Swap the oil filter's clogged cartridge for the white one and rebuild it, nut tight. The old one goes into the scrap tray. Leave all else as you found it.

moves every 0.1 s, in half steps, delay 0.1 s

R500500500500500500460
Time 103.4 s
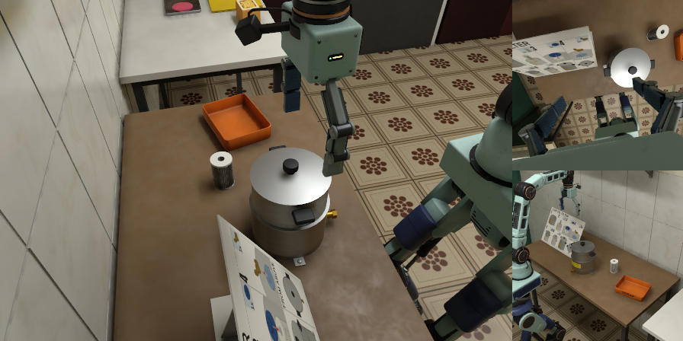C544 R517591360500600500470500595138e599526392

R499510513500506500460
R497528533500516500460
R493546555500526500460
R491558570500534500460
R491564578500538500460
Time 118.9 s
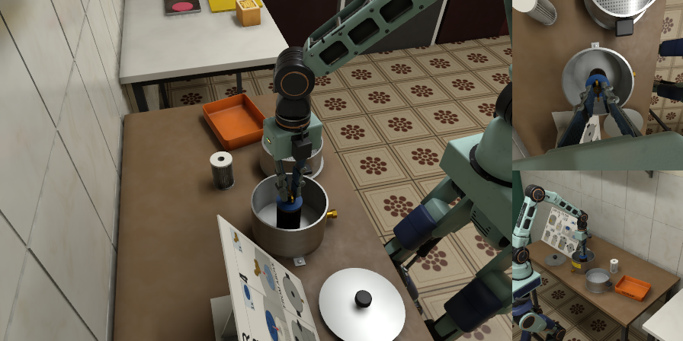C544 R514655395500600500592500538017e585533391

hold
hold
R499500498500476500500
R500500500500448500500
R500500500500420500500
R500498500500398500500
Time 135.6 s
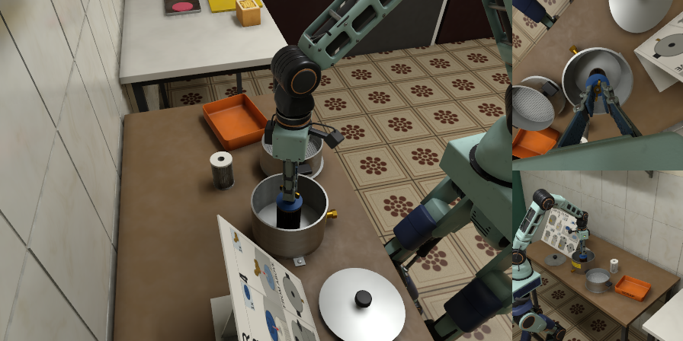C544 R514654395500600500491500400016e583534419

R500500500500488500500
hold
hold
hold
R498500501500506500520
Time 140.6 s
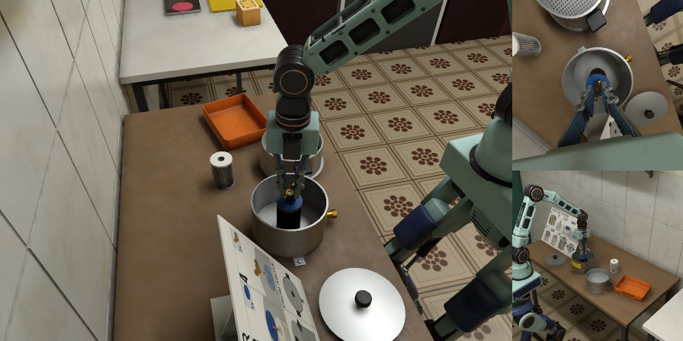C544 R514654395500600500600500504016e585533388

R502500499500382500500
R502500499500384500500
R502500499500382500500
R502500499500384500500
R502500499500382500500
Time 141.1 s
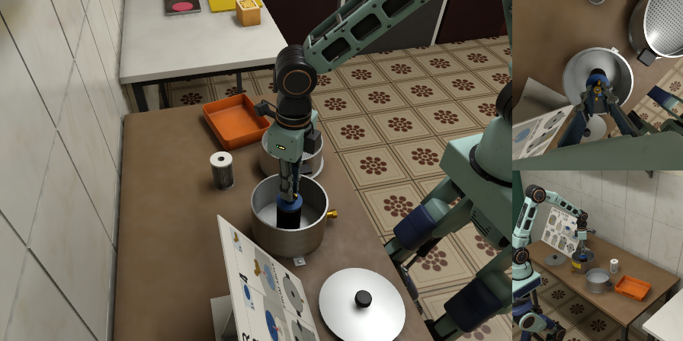C544 R514654395500600500539500592016e585532396

R500500500502382499500
R500500500502384499500
R501500502500384500500
R501500502500380500500
R501500502502382499500
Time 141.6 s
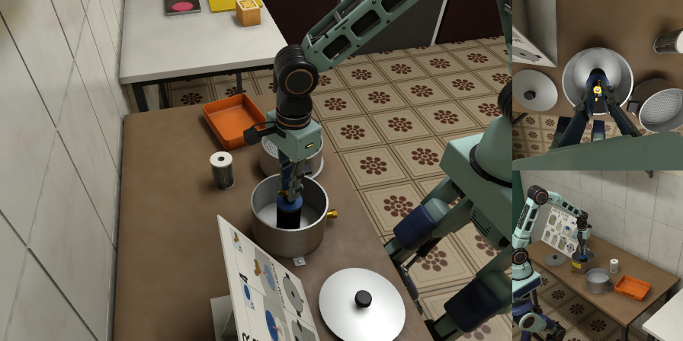C544 R514654395500600500434500575016e585532402

R501500502502384499500
R501500502500382500500
R501500502500384500500
R501500502500382500500
R501500502500382500500
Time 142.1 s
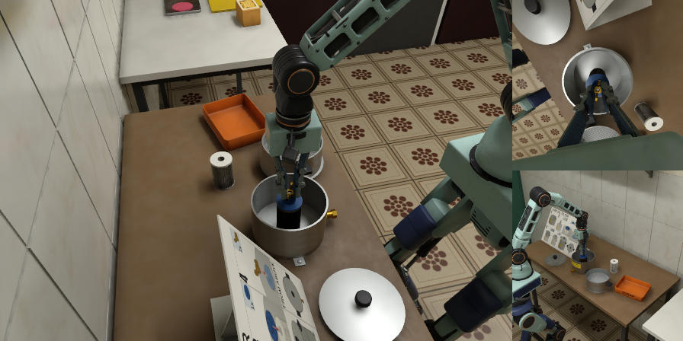C544 R514654395500600500404500473016e584533409

R501500502500384500500
R501500502500382500500
R501500502501388502500
R501500502501408502500
R500500500500434500526
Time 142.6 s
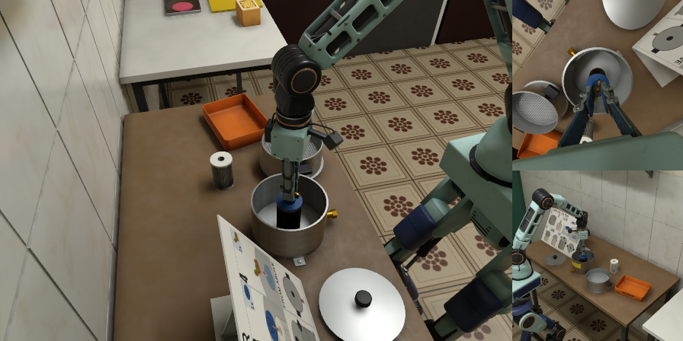C544 R514654395500600500479500402016e583534416

R500500500502464499500
hold
hold
hold
hold
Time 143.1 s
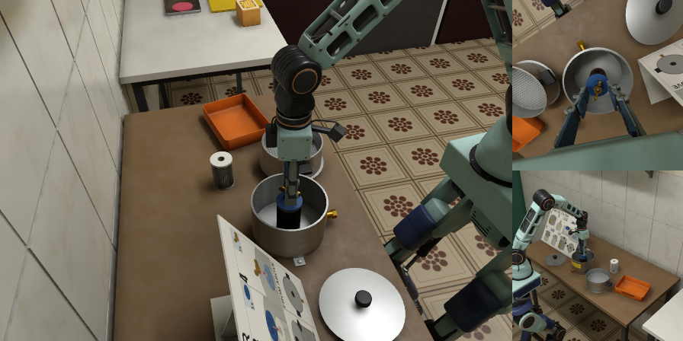C544 R514654395500600501501501400042e583534418

R500500500498504501520
R500500500498526501500
R501500502499552498500
R500500500499582498500
R498500501500606500500
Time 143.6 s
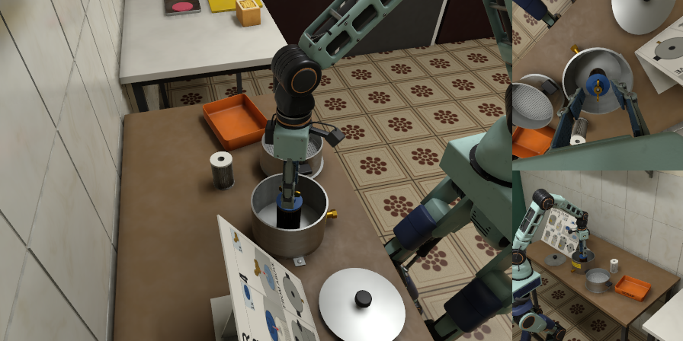C544 R514654395500600500473500404062e583534417

R500498500500614500500
R500500500500618500500
R500500500500616500500
R499500498500618500500
R500500500500618500500
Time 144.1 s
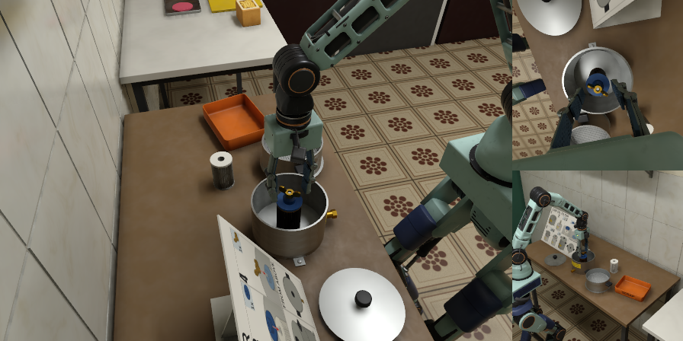C544 R514654395500600500402500480062e584533410

R500500500500618500500
R500500500500618500500
R500500500500616500500
R500500500500616500500
R500500500500616500500
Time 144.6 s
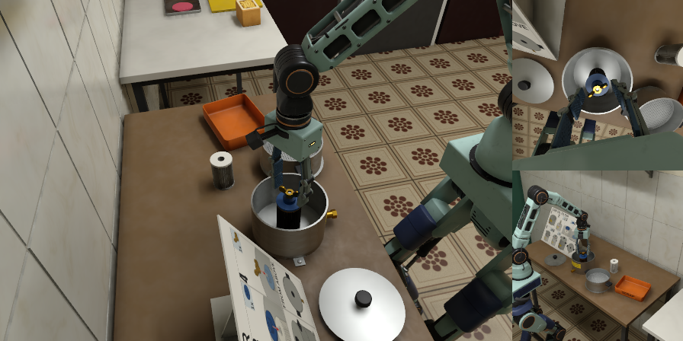C544 R514654395500600500439500579062e585532403

R500500500497618499500
R500500500497616499500
R500500500500618500500
R501500497500618500500
R502500499500614500500
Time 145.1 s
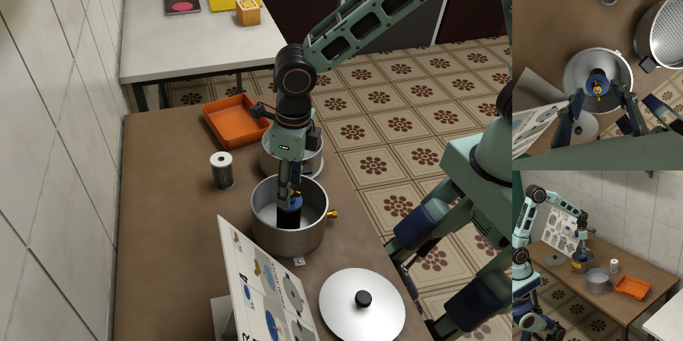C544 R514654395500600500545500589062e585532396

R501500502500618500500
R500500500500620500500
R499500498499618498500
R499500498500618500500
R500500500500616500500
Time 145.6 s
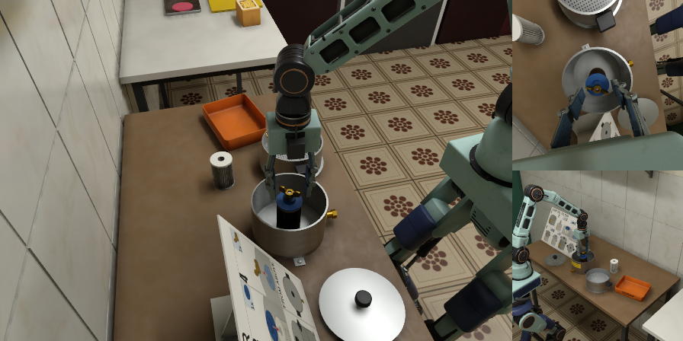C544 R514654395500600500600500497062e585533389

R502502499500614500500
R500502500500618500468
R500500500500618500500
R500500500500614500500
R500500500500590500500
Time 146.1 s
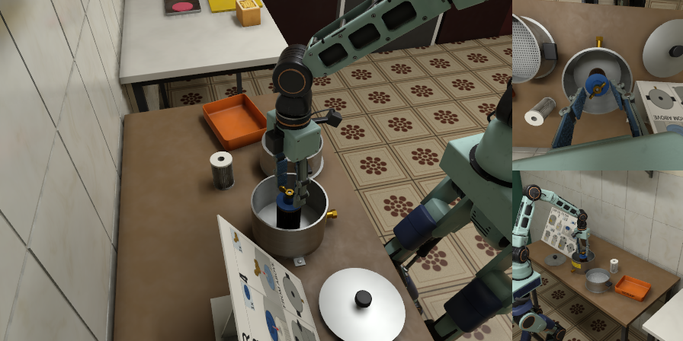C544 R514654395500600500541500409051e586535381

R500500500500566500464
R500500500500536500500
R500500500500510500500
hold
hold
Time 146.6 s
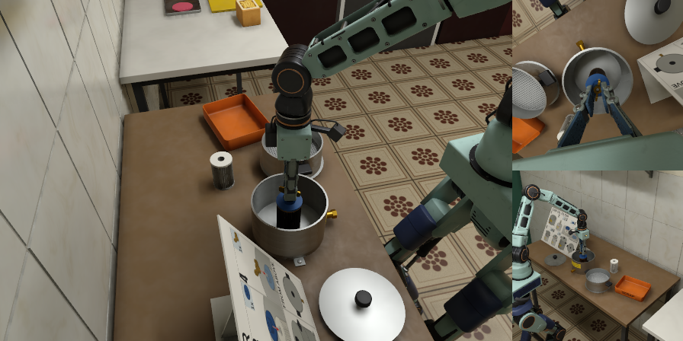C544 R514654395500600500501500400016e586536377

hold
R500500500500476500500
R500500500500450500500
R500500500500426500500
R500500500500406500500
R500500500500398500500
